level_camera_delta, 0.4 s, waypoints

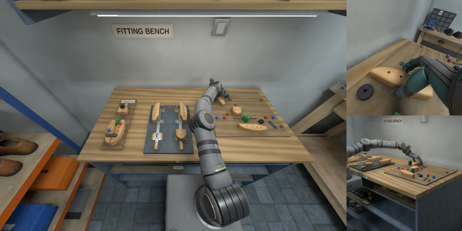R 347 580 688, -2 87 50, 100 0 4, 59, tips 13 3 105, 18 75 105, 4 76 105. Base. Head 0 49. Camera 622, 0 76 65, 100 0 0

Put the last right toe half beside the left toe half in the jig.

R500500500500500500487t500506500i500492500m500492500
